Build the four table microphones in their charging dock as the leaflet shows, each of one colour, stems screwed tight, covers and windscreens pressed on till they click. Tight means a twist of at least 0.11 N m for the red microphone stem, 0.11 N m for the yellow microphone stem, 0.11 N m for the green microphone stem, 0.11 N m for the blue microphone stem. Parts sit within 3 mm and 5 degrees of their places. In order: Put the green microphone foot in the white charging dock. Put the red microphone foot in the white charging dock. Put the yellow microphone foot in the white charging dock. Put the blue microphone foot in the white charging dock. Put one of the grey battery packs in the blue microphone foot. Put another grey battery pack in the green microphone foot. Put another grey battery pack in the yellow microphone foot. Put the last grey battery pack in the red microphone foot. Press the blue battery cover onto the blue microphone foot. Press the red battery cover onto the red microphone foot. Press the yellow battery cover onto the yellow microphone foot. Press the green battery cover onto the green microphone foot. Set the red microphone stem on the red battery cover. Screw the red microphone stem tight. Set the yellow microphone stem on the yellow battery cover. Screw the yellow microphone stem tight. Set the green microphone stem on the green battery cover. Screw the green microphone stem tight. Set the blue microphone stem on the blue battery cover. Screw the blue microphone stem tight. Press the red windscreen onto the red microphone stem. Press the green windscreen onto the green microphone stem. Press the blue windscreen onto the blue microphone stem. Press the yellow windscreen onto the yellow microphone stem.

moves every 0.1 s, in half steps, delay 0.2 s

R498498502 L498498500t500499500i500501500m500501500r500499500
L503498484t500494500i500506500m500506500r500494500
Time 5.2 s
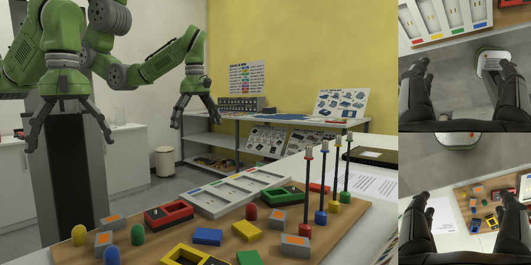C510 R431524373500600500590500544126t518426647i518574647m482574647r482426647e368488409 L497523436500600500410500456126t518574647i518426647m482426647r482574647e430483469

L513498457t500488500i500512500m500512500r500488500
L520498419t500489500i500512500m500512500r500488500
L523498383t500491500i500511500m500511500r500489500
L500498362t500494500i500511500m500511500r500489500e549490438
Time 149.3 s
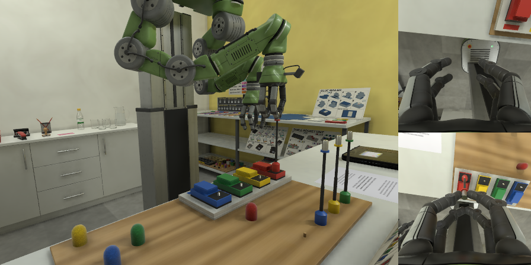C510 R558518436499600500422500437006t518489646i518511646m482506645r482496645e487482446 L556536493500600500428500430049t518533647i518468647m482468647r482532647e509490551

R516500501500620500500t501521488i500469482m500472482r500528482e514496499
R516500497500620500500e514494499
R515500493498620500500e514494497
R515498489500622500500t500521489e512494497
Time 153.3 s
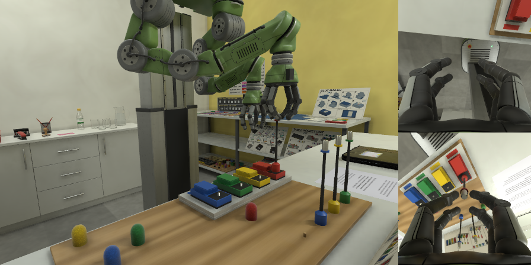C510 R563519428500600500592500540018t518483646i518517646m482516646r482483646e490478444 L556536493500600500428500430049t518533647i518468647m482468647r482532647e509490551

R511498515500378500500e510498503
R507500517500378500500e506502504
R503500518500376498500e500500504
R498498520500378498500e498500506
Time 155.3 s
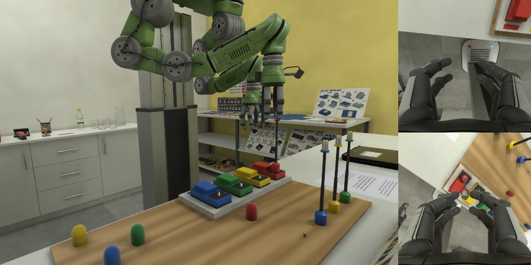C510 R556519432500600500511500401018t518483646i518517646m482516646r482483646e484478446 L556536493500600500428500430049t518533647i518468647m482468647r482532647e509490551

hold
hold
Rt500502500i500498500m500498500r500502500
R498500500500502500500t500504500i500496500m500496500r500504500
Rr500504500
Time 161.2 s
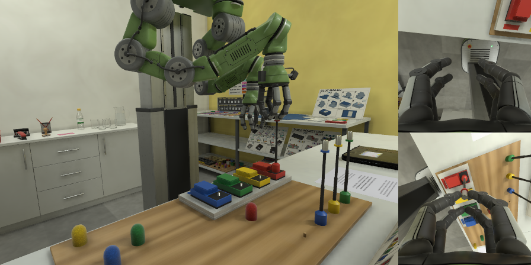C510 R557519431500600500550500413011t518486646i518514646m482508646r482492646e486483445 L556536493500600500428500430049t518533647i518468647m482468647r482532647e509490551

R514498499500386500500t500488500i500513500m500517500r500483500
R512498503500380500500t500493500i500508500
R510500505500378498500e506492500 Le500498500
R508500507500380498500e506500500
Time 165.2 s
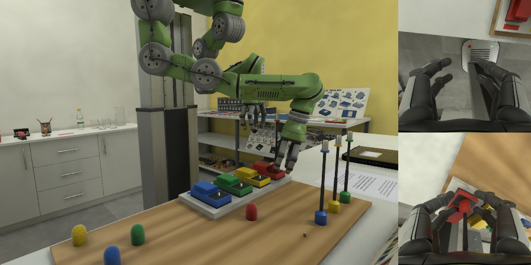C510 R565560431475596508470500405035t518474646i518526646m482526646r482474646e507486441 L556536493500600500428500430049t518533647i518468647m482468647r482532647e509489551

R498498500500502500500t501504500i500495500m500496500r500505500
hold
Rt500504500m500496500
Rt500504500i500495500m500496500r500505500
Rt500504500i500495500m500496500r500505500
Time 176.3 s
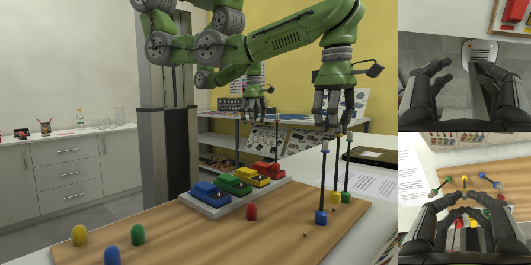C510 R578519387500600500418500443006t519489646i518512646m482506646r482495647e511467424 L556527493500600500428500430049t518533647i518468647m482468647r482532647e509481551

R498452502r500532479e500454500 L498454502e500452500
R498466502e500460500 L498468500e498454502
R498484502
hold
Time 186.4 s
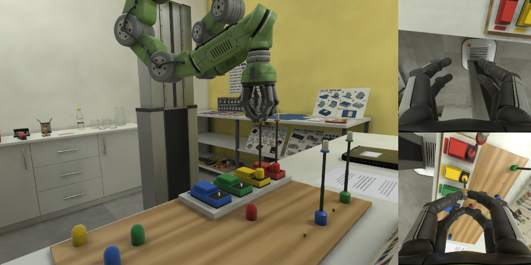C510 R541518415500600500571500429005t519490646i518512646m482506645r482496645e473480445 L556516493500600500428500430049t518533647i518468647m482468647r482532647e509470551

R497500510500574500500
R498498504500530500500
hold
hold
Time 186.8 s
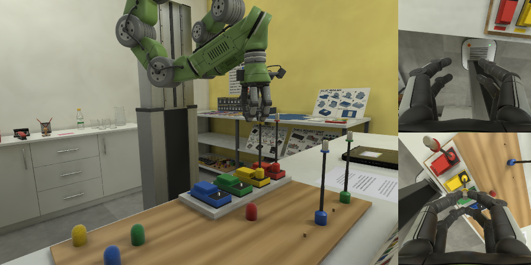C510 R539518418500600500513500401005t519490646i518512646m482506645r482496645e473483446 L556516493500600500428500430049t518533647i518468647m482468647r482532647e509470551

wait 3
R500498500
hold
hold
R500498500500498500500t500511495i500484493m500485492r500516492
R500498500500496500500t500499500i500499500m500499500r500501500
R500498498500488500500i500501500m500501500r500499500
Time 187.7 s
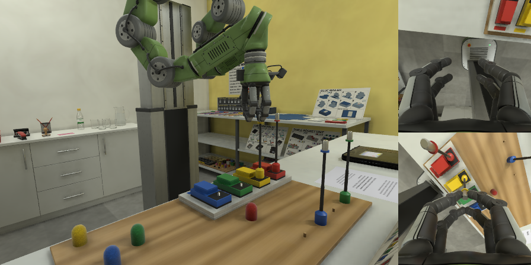C510 R539518418500600500513500401005t519490646i518512646m482506645r482496645e473483446 L556516493500600500428500430049t518533647i518468647m482468647r482532647e509470551

R500498496500474500500t500499500i500502500m500501500r500498500
R501498490500438500500t500499499i500502499m500501499r500498499
R505500484500402500500t500498499i500502499m500502499r500498499
R509500485500382500500t500495499i500505500m500507500r500491500
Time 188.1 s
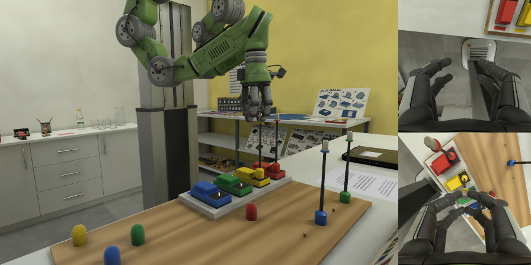C510 R540518417500600500535500406011t519487647i518514646m482508646r482493646e474481445 L556516493500600500428500430049t518533647i518468647m482468647r482532647e509470551

R513500487500376500500t500494500i500503501m500508501r500491501
R515498491500378500500t500496501i500501501r500492501
R516498495500378500500t500500501e508474497 Le500502500
R518500499500376500500
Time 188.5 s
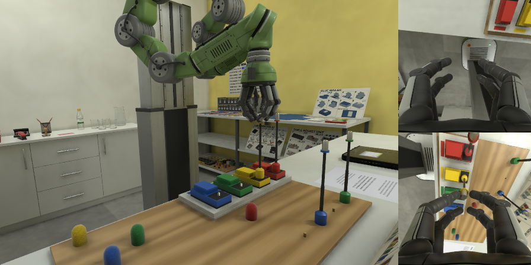C510 R542518414500600500589500455019t519482646i518518646m482514646r482486646e476478444 L556516493500600500428500430049t518533647i518468647m482468647r482532647e509470551

R518500503500376498500
R516500505500378498500
R513498509500378500500
R513498513500376500500
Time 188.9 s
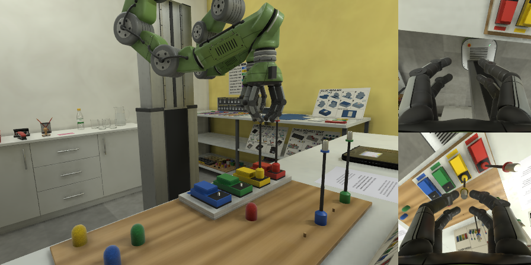C510 R546518414500600500587500549018t519483647i518517646m482516646r482483646e477473444 L556516493500600500428500430049t518533647i518468647m482468647r482532647e509470551

R511500517500378500500
R507500519500378500500
R501498518500378500500
R496498520500378498500
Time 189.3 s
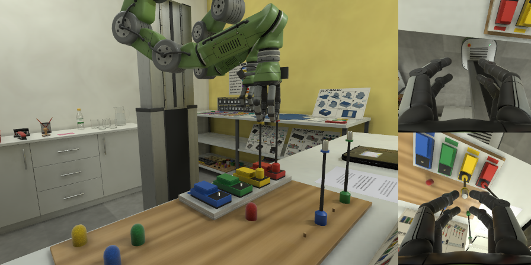C510 R548518417499600500518500598018t519483647i518517646m482516646r482483646e478469444 L556516493500600500428500430049t518533647i518468647m482468647r482532647e509470551

R493500519500376498500
R489500517500378500500e485494507
R487498513500378500500e485500507
R485498511500376500500e483502507
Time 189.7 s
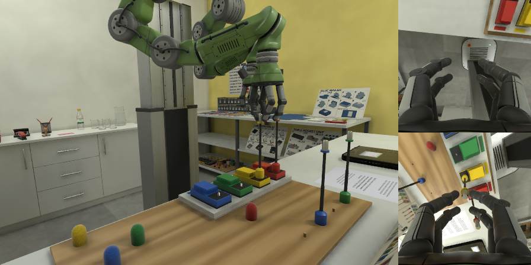C510 R548518421500600500445500583018t519483647i518517646m482516646r482483646e475467446 L556516493500600500428500430049t518533647i518468647m482468647r482532647e509470551

R481500507500376500500e481502507
R480500502500378500500e481500507
R480500498500378500500e482502505
R482498497500378500500e486504505
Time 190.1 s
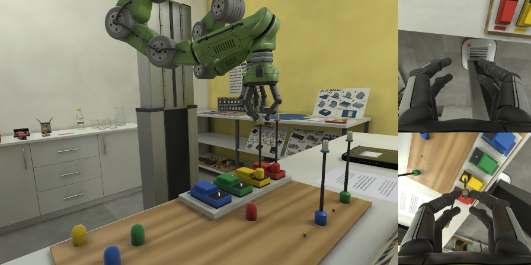C510 R545518423500600500401500511018t519483647i518517646m482516646r482483646e472467447 L556516493500600500428500430049t518533647i518468647m482468647r482532647e509470551

R483500493500378500500e488502503
R485500487500376500500e490500503
R487500485500376500500e494502502
R491500483498378500500
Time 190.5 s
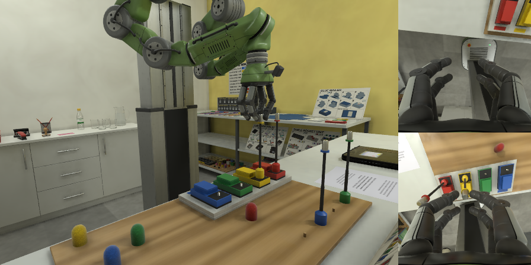C510 R541518422500600500428500431018t519483647i518517646m482516646r482483646e469467448 L556516493500600500428500430049t518533647i518468647m482468647r482532647e509470551

R495500484498386500500
R497500488500424500500
Re502500498
hold
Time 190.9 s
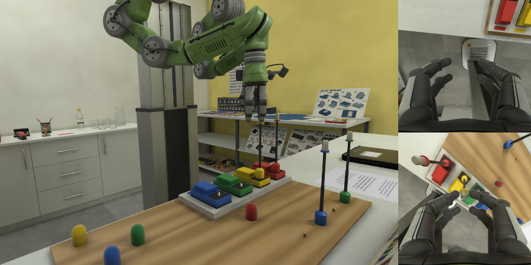C510 R539518418500600500502500400018t519483647i518517646m482516646r482483646e469465448 L556516493500600500428500430049t518533647i518468647m482468647r482532647e509470551

hold
R500498500t500503500i500498500m500498500r500502500
R500498502500502500500t500505500i500495500m500496500r500505500
Rt500505500
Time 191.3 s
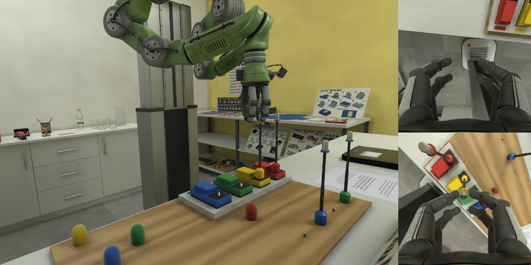C510 R539518418500600500507500400017t519483647i518517646m482516646r482483646e469466447 L556516493500600500428500430049t518533647i518468647m482468647r482532647e509471551

Rt500505500i500495500m500496500r500505500
Rt500503500i500499500m500496500r500505500
Rt500500499m500496500r500505500
Ri500500499m500496500r500505500
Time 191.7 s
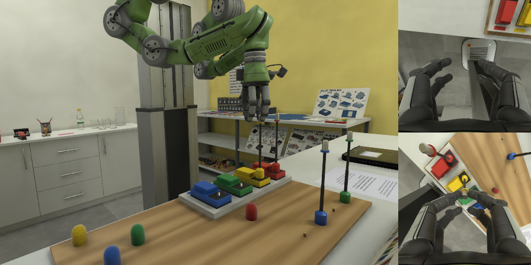C510 R539518418500600500506500400009t519488647i518513647m482512646r482489647e469466447 L556516493500600500428500430049t518533647i518468647m482468647r482532647e509471551

Rm500496500r500505500
Rm500496500
Ri500498499m500499499r500501499
Rt500509497i500487495m500488494r500513493
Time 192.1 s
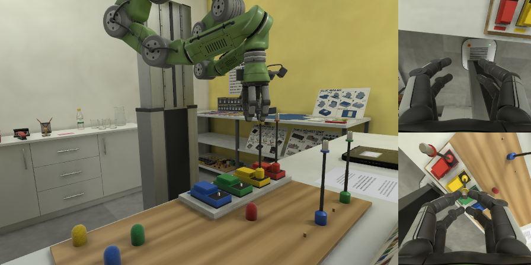C510 R539518418500600500506500400011t519487646i518514646m482508647r482494647e469466447 L556516493500600500428500430049t518533647i518468647m482468647r482532647e509471551

Rt500517492i500475488m500477486r500524485
R500498500500504500500t500518491i500473486m500475485r500526484
R500498502500510500500m500475485
R500498504500526500500t500518491i500474486m500474485r500526484
R499498508500544500500i500473486
R501498512500576500500t500519490i500473485m500473484r500527483
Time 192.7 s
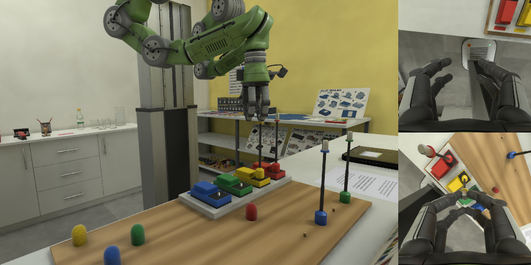C510 R540518419500600500498500400006t519489646i518511646m482506645r482496645e469466447 L556516493500600500428500430049t518533647i518468647m482468647r482532647e509471551

R505498514500602500500i500472485
R509498517500618500500t500520489i500471483m500472482r500529481
R511498515500622500500m500472483r500529482
R515498511500622500500
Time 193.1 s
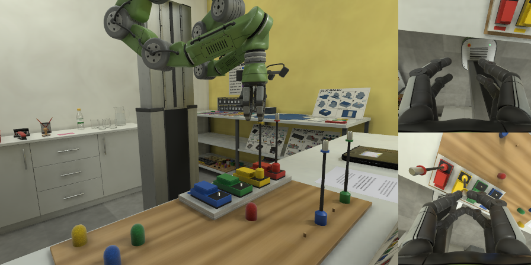C510 R540518421500600500446500416005t518489646i518511646m482506645r482496645e470470447 L556516493500600500428500430049t518533647i518468647m482468647r482532647e509471551

R516498507500620500500
R518498503500620500500
R518498499500620500500
R516498495500620500500
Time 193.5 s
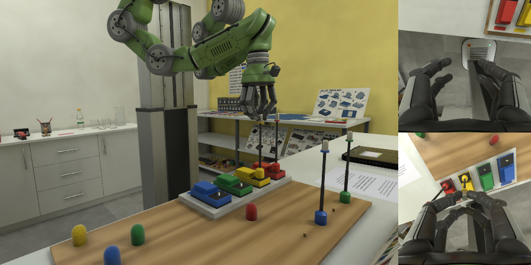C510 R544518423500600500400500497005t518490645i518511646m482506645r482496645e473475446 L556516493500600500428500430049t518533647i518468647m482468647r482532647e509471551

R515498491500620500500
R513498489498620500500e519508493
R511498485498622500500e515500493
R507498484500620500500e512498495
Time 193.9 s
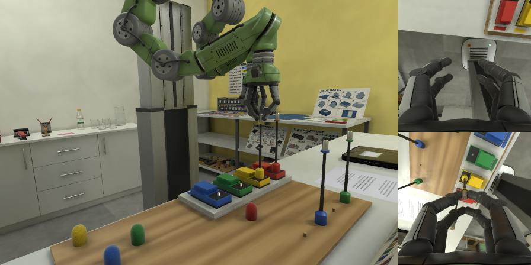C510 R547518422500600500425500566005t518490645i518511646m482506645r482496645e478478445 L556516493500600500428500430049t518533647i518468647m482468647r482532647e509471551

R503498482500620500500e508500495 Le500492500
R499498482500622500500e504500494
R495498482500620500500e500500496
R491498483500620500500e498500498
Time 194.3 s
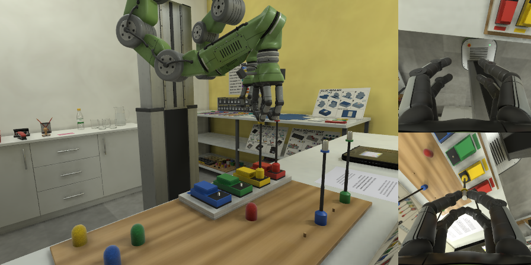C510 R548518418499600500500500600005t518490645i518511646m482506645r482496645e480478444 L556516493500600500428500430049t518533647i518468647m482468647r482532647e509470551

R489498485500620500500e494500500
R485498489500620500500e492500501
R483498493500620500500e488500503
R480498495500622500500e486502503
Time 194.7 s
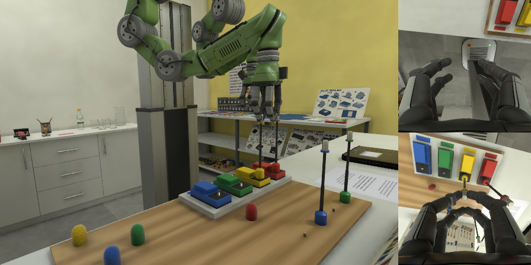C510 R546518415500600500582500557005t518490645i518511646m482506645r482496645e479478443 L556516493500600500428500430049t518533647i518468647m482468647r482532647e509470551

R480498498500622500500e486502505
R480498502500622500500e483500507
R481498507500620500500e483498507
R483498509500620500500e485504507
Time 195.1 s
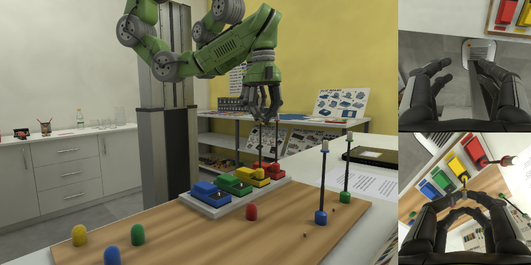C510 R543518414500600500597500474005t518490645i518511646m482506645r482496645e476479444 L556516493500600500428500430049t518533647i518468647m482468647r482532647e509470551

R487498513500620500500e490512505
R489500515500622500500
R493500517502612500500
R497498512502572500500
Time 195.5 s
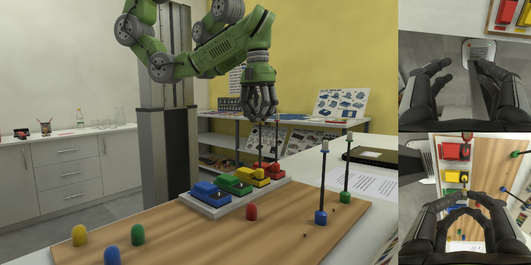C510 R540518416500600500553500415005t518490645i518511646m482506645r482496645e473481446 L556516493500600500428500430049t518533647i518468647m482468647r482532647e509471551

R498498504500530500500
hold
hold
R500498500500496500500t500515493i500477489m500478488r500522487
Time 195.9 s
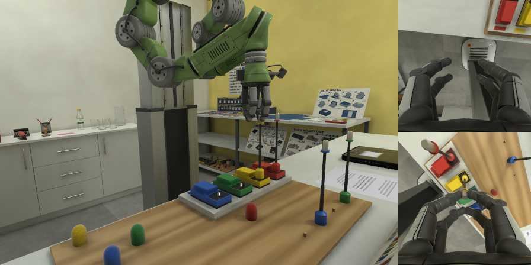C510 R539518418500600500512500401005t518490645i518511646m482506645r482496645e473483446 L556516493500600500428500430049t518533647i518468647m482468647r482532647e509471551

R500498500500494500500t500505498i500492497m500492497r500508497
R500498500500488500500t500499500i500501500m500501500r500499500
R498500496500474500500t500499500i500501500r500499500
R501500490500438500500t500499499i500501499m500501499r500499499
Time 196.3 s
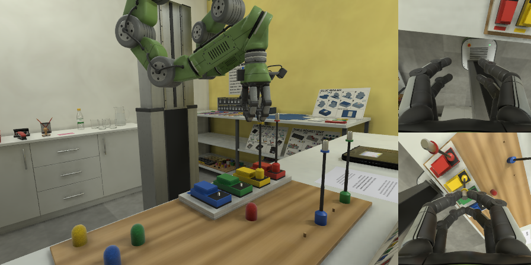C510 R540518418500600500517500401008t518488646i518512646m482507646r482495646e473482446 L556516493500600500428500430049t518533647i518468647m482468647r482532647e509471551

R505500486500400500500t500498499i500502499m500502499r500498499
R509500485500382500500t500496500i500504500m500503500r500497500
R513500487500378500500r500497500
R515498491500376500500t500498501i500502501m500505501r500494501
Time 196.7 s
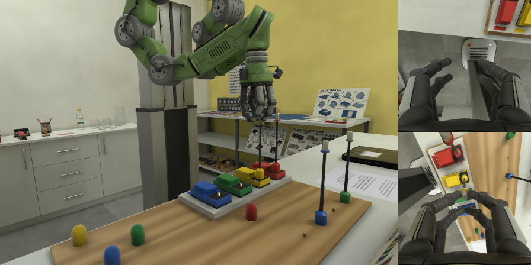C510 R541518415500600500570500428013t518486645i518515645m482509645r482493645e474480445 L556516493500600500428500430049t518533647i518468647m482468647r482532647e509471551

R516498495500378500500m500505501r500492501e508474497
R516500497500378498500m500505501
R518500501500378498500
R516500507500376500500m500502500r500498500
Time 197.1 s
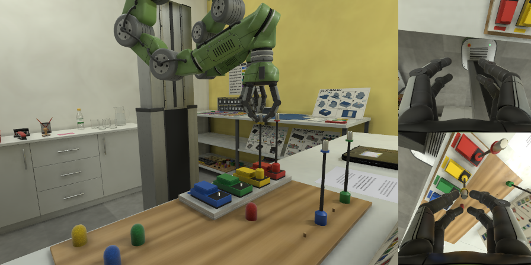C510 R544518414500600500600500508017t518484646i518517646m482514646r482486646e476475444 L556516493500600500428500430049t518533647i518468647m482468647r482532647e509470551

R515496511500378500500
R513498513500378500500m500501500r500499500
R509500515500378500500
R507500519500376498500
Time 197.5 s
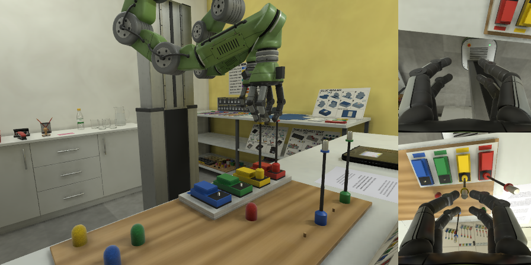C510 R547518415499600500567500575017t518484646i518517646m482516646r482484646e478471444 L556516493500600500428500430049t518533647i518468647m482468647r482532647e509470551

R503498518500376498500
R496498520500378500500
R493500519498378500500
R489500517500378500500e483494507
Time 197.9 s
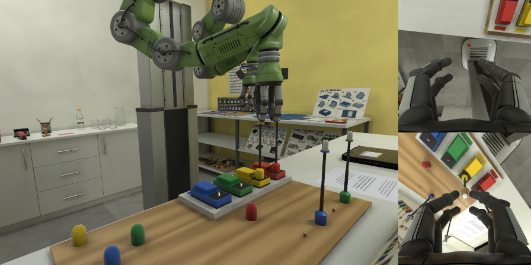C510 R548518419500600500474500597017t518484646i518517646m482516646r482483647e477468445 L556516493500600500428500430049t518533647i518468647m482468647r482532647e509470551

R487498513500378500500e483500507
R485498511500378500500e483504507
R481500507500376500500e481504507
R480500502500376500500e482504505
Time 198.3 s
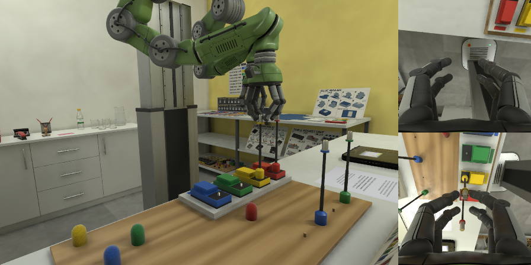C510 R546518422500600500410500543017t518484646i518517646m482516646r482483647e474467446 L556516493500600500428500430049t518533647i518468647m482468647r482532647e509470551

R480500498500378500500e482500505
R480500496500376500500e484500505
R483500493500376500500e488500503
R485500489500378500500e492500501
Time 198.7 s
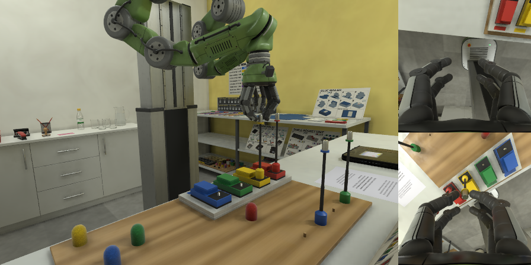C510 R542518422500600500410500457017t518484646i518517646m482516646r482483647e470467447 L556516493500600500428500430049t518533647i518468647m482468647r482532647e509470551

R489498485500378500500e496502500
R491498483500378500500
R495500482500384500500e502496498
R497500488500424500500e502500498
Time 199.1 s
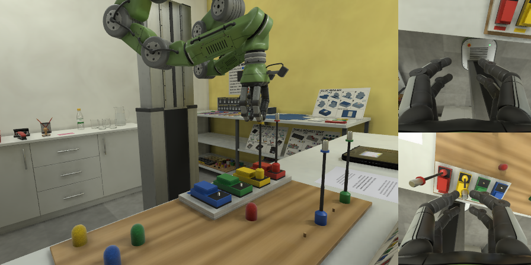C510 R540518420500600500464500407017t518484646i518517646m482516646r482483647e469467448 L556516493500600500428500430049t518533647i518468647m482468647r482532647e509470551

hold
hold
hold
Rt500504500i500495500m500496500r500505500
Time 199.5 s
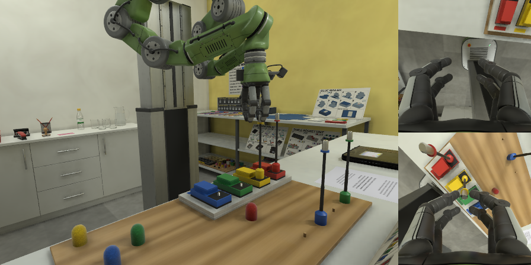C510 R539518418500600501507501400017t518484646i518517646m482516646r482483647e469467447 L556516493500600500428500430049t518533647i518468647m482468647r482532647e509470551

hold
R498500500500502500500t500504500m500496500r500505500
Rt500504500i500495500m500496500r500505500
Rt500499500i500500499m500496500r500505500
R500500502t500499500m500496500r500505500
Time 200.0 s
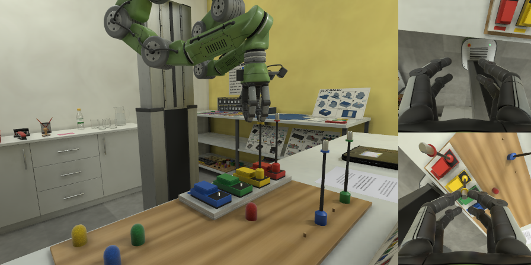C510 R539518418500600501506501400010t518487647i518513647m482513646r482488647e469467447 L556516493500600500428500430049t518533647i518468647m482468647r482532647e509470551

Rm500495500r500505500
Rm500495500r500505500
Ri500501500m500495500r500503500
Rt500508497i500490496m500490495r500511494
